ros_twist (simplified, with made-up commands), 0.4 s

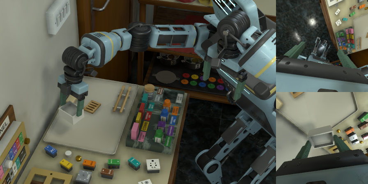R 731 -254 155, 18 7 -98, -35 94 0, 76. L 400 160 433, 0 -1 -100, 22 -98 1, 110. Base. Camera 1149 896 1255, -40 -65 -64, -86 50 3

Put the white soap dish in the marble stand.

right_twist: {linear: {x: 0.000, y: 0.000, z: 0.000}, angular: {x: 0.00, y: 0.00, z: 0.00}}
right_gripper: {position: 0.070}
left_twist: {linear: {x: 0.000, y: 0.000, z: 0.000}, angular: {x: 0.00, y: 0.00, z: 0.00}}
left_gripper: {position: 0.110}
cmd_vel: {linear: {x: -0.073, y: -0.093}, angular: {z: 0.006}}
